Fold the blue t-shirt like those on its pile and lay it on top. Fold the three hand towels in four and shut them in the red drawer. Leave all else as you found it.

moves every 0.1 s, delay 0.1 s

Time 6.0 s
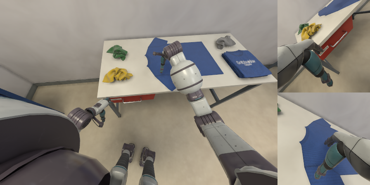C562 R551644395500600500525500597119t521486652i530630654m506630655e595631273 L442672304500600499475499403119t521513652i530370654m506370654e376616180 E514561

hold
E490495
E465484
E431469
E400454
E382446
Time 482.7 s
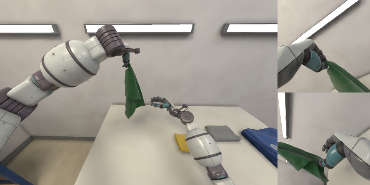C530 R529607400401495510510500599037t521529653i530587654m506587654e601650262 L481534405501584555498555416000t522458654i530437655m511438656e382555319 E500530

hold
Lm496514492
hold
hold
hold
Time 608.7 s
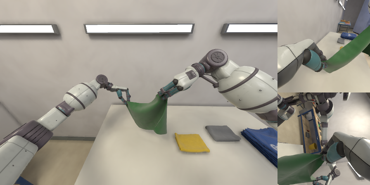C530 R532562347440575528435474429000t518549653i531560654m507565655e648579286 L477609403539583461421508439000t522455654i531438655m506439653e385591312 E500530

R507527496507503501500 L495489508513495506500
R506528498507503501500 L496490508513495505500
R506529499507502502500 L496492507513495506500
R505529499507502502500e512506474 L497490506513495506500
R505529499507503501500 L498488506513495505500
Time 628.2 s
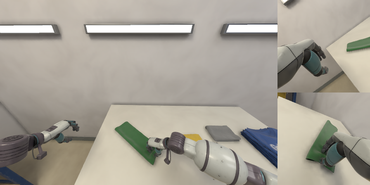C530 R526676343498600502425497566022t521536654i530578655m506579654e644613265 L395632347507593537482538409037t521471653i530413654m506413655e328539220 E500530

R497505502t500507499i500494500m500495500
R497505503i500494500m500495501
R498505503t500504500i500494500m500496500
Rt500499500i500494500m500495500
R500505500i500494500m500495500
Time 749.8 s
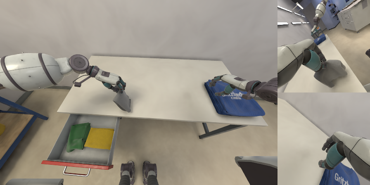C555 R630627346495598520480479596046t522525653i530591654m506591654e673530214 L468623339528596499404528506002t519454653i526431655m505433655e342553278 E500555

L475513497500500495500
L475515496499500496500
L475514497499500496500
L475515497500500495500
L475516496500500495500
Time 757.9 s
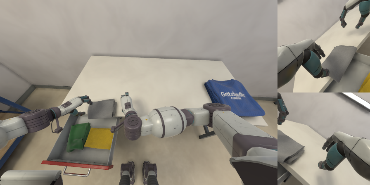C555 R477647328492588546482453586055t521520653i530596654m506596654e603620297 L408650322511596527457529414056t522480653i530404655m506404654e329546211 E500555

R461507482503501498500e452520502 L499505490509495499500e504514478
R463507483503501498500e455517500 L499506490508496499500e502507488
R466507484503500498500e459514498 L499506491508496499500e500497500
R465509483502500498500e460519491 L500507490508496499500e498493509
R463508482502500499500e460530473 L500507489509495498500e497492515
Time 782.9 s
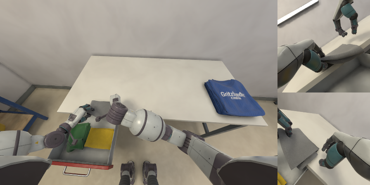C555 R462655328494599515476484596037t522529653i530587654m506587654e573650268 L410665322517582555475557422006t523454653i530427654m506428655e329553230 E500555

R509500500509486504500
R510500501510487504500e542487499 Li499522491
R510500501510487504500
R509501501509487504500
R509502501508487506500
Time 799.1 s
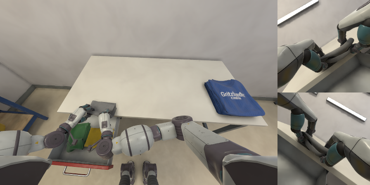C555 R442667316488576563486436575006t521541653i527568653m507566655e566641287 L410666322517582555475557422006t523454653i531427654m506428655e329553230 E500555

R500496502t505535486i502479491m500485493 L500497500
R500490504498500500500e501496506 L500492500501500500500
R500483506497500500500e501494509 L499487500
R500478507497500500500t502536486m502485493e500494509 L499484499
R501476506497500499500t501536485m503485493e499495508 L500481499501500499500
R500476504496500499500 L500480498
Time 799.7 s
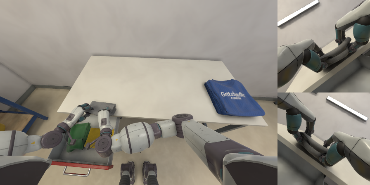C555 R442661318488578561486438577004t525541653i537567654m504565655e566639290 L410661322517582555475558422006t523454653i531427654m506428655e328549228 E500555

R499476501496500499500i492480491m502485492e498502497 L499479498500500500500
R499475498497500499500e497507489 L499477497499500501500
R499475496498500500500i495478490e495506492 L499476496498500500500
R499476495498500500500t503536485e492503498 L499476495498500500500
R498478494497500499500e491507492 L499477494498500501500
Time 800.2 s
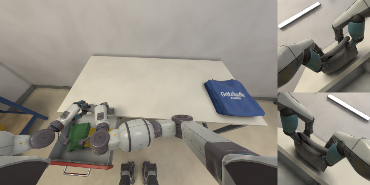C555 R442648319489582556485443581004t522541653i525568654m504564655e564640289 L410649320517582554476557422006t523454653i531427654m506428655e328540221 E500555

R498480491497500499500e489511484 L499480492497500501500
R498483487497500500500e488511484 L498483487497500501500
R498485483497500500500e487512481 L497485483497500501500
R498489483498500499500i504477490e487512479 L498489484497500501500
R499493487498501499500e490509482 L499493487
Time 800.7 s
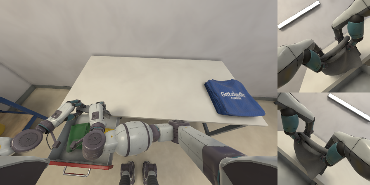C555 R441637312490586551484448584004t522541653i525568654m504564655e558645282 L409638314515585550475552419006t523454653i530427654m506428655e329529211 E500555

R499498494m503485493e495505490 L499497493
Rt503537485e498502497
L500501501499501500500
R500500500
hold
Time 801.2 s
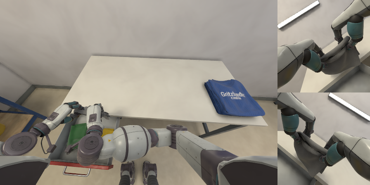C555 R441636309491587549484450585005t524540653i527567654m509564656e555647277 L408637311515586548474551418006t523454653i530427654m506428655e330525208 E500555

hold
hold
hold
R499504497e501504492 L500504497499500500500
R499509494499500500500e501509482 L499509494
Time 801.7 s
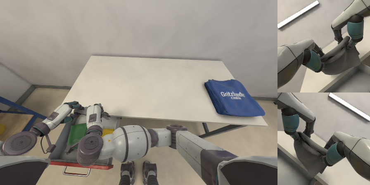C555 R441636309491587549484450585005t524540653i527567654m509564656e555647277 L408637311515586548474550418006t523454653i530427654m506428655e330525208 E500555

R499514491498500500500e502512474 L499514492498500501500
R499518491497500500500e504510478 L499518491497500501500
R499521495 L499521494
R500522499499500500500 L500522499498499500500
R500523501498500500500 L500523501498500501500t503465484
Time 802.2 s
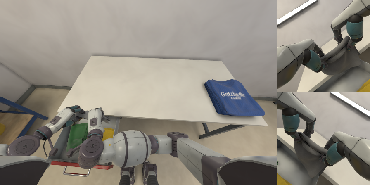C555 R440644305491588546484453587005t524540653i527567654m509564656e557652267 L408645307515588545474548416006t523454653i530427654m506428655e329529212 E500555

R501523501e508501496 L500523500498500501500
R501523500499500500500e508501497 L500523500
R500523500499500500500e507501496 L500523500499500501500
R500519500 L500519500498500501500
R500514500499499500500 L500513500
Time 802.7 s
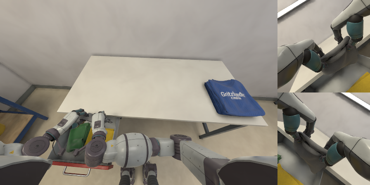C555 R441656305492589544484455588005t524540653i527567654m509564656e561653264 L408657307513589543473545415006t523454653i530427654m506428655e328538218 E500555

R500507499 L500507500
Rt502538484
R500500500
hold
hold
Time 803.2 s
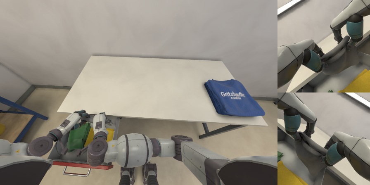C555 R440660305491590544483455588005t524540653i527567654m509564656e562653263 L408661307513590542473544414006t523454653i530427654m506428655e328540220 E500555

hold
hold
hold
hold
hold
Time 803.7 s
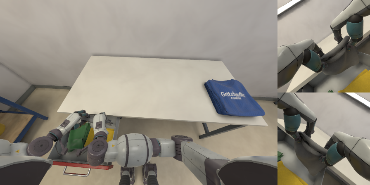C555 R440660305491590544483456588005t524540653i527567654m509564656e562653263 L408661307513590542473544414006t523454653i530427654m506428655e328540220 E500555

hold
hold
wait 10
R500504499 L500504500
R500509499 L500509499
R500514498 L500514497
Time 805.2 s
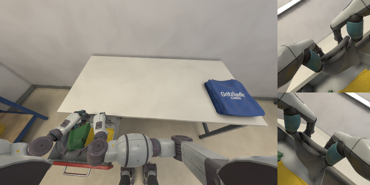C555 R440661305491590544483456588005t524540653i527567654m509564656e562653263 L408662307513590542473544414006t523454653i530427654m506428655e328541221 E500555

R500516497e502501497 L500516496
R500517495e502501497 L500518495
R500517493e502502495 L500518494
R499517491e502502492 L500516492
R499516489e501502491 L499516489
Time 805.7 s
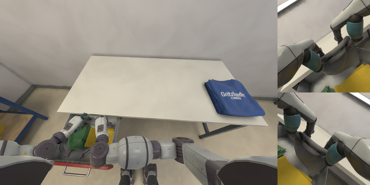C555 R440669303491590544483455588005t524540653i527567654m509564656e564654260 L408670305513590542473544414006t523454653i530427654m506428655e328546224 E500555

R500514488e500502491 L499514487
R500514486e500503491 L499514486
R499513486e500503491 L499513487
R499513486e499502491 L499513486
R499512486e499502491 L499513486
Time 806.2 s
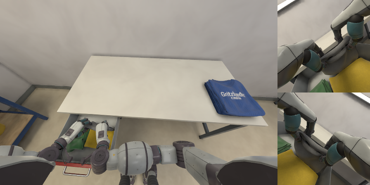C555 R440677296491590544483455588005t524540653i527567654m509564656e564655256 L407678298513590542473544414006t523454653i530427654m506428655e328551226 E500555

R499512486e499502491 L499513486
R499513486499500500500e499503491 L500513486
R500513486e499502491 L500513486
R500513486e499502491 L499513486499500500500
R499512486499500500500e498502491 L499512486
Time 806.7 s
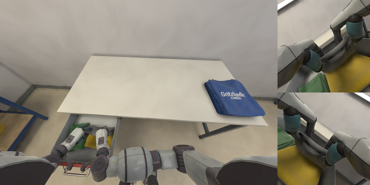C555 R440684289491590543483456588005t524540653i527567654m509564656e564656251 L407685290513590542473544414006t523454653i530427654m506428655e329555228 E500555

R499513486e498502491 L499513486498500501500
R499513486498500500500e498502491 L499513487
R499513486498500499500 L499513487498500501500
R499512486498500499500 L500513487
R499512487497500500500 L500512486497500501500
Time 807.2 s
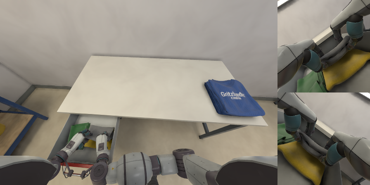C555 R439692281492591541483458589005t524540653i527567654m509563656e563658246 L407692283512591540473542413006t523454653i530427654m506429655e330559229 E500555

R500512487497500500500 L499512486497500501500
R500509489497500499500 L499509489497500501500
R500506492 L500507492
R500503496 L500503496
L500501498
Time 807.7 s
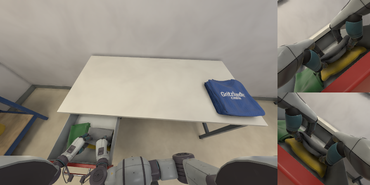C555 R439697275493592537482462591005t524540653i527566654m509563655e563658242 L406698277511592536472538412006t523454653i530427654m506429655e330562230 E500555

hold
hold
hold
R500500499498500500500t502537485m498486492e499500503 L500500499499500500500t503466485i499520492
R499500498497500500500t500522493i502491496m497498497 L500500499498500500500t501482492i499508496m500502497
R499500498497500500500t498495499i502515501m497520501 L500500498497500501500t499510499i499487500m500484500
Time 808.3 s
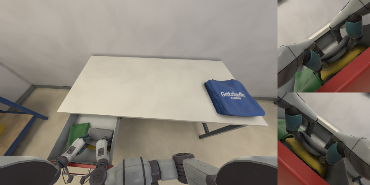C555 R439697274493593536482464591005t524539654i527566654m510563655e563658241 L406698276511593535472537411006t523454653i531427654m506429655e330562230 E500555

R500500498497500499500t497478500i501526501m498529501 L500500498496500501500t498527500i499475501m500473500
R500500498497500499500t497474500i501525500m498531499 L500499498497500501500t499530501i500474501m500476501
R500499498497500500500t498479500i501523500m499521498 L500499498497500501500t499523500m500485500
R500499498497500500500t500493500i501511500m499509499 L500500498497500501500t500508500i500495500m500496500
R500500498497500499500t500500499i501504500m500502500 L500500498497500501500t500501500i500501500
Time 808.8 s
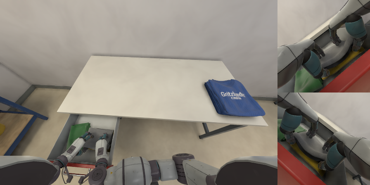C555 R439697273494595531482469593063t521515653i529598655m506600654e562659241 L406698275509595530472531409064t521484653i530399655m506400655e330560229 E500555

R499500498497500499500t500502500m500499500 L500500497497500501500t500498500
R499499498497500499500i500499500 L500499498497500501500
R500499498497500500500 L500499498497500501500t500499500
R500500498497500500500 L500500498497500501500
R500500498497500499500 L500500498497500501500
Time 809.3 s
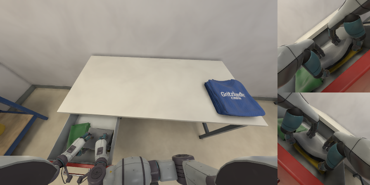C555 R438697271495597525482474595063t521516653i530599655m506600654e562659240 L406698273508597525471526408062t521483653i530401655m506401655e330558228 E500555

R500500498497500499500 L500499498497500501500
R500500498497500499500 L500499498497500500500
R500500498497500499500 L500499498498500500500
R499499498497500500500 L500500498497500501500
R499499498497500500500 L500500498497500501500
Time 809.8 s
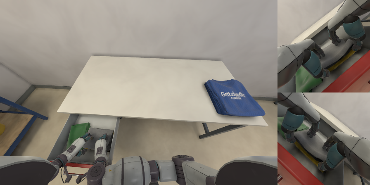C555 R438697270496598520481480596062t521516653i530599655m506600654e561659239 L406698272506598520471521407062t521483653i530401655m506401655e329557228 E500555

R500500498497500499500 L500500499497500501500
R500500498497500499500e498499502 L500500498497500501500
hold
hold
hold
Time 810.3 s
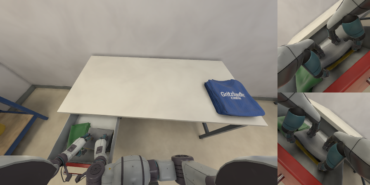C555 R438697269497599516481484597062t521516653i530599655m506600654e560659239 L406698271505599515471516406062t521483653i530401655m506401655e329556227 E500555

hold
R500493498 L500493499
R500486497499500500500 L500486497
R500478497 L500478497
R500473498e494500503 L500473498
R500471501502500500500e494500506 L499471501501500500500
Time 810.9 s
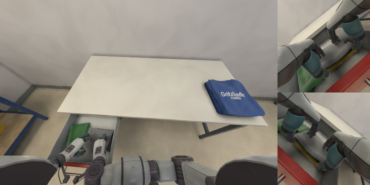C555 R438692268497599515481485597062t521516653i530599655m506600654e560659238 L406692270505599515471516406062t521483653i530401655m506401655e329551225 E500555

R500471504504500500500e494499506 L500471504503500499500
R500472508504500501500e494499508 L500472508504500498500
R500473511504501501500e495499510 L500473511504500499500e501480486
R501478511503500500500 L500478511503501499500
R501484509502500500500 L501483509502500499500
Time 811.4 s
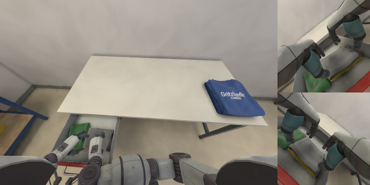C555 R438676271496598520482479596062t521516653i530599655m506600654e557659242 L406677273506598520471520406062t521483653i530401655m506401655e328538218 E500555

R500492505 L500492504501500499500
hold
hold
hold
R504495507502500500500 L498498496502499500500t500497500i500504500m500504500
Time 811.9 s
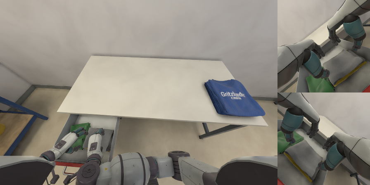C555 R439671273496597522482478596062t521516653i530599655m506600654e556658244 L406672275507597522471523407062t521483653i530401655m506401655e328535215 E500555

R508490516503499500500 L496496492504498499500t500493500i500507500m500507500
R514485524503499501500e514495519 L494493487507497498500t500490500i500510500m500510500
R518482530503499501500e519493523 L492491483509496498500t500489500i500511500m500511500
R521480533504499501500e522492523 L492491481510496498500t500490500i500506500m500505500
R522482533505499501500e524492521 L493493480509496498500t500498500i500505500m500505500
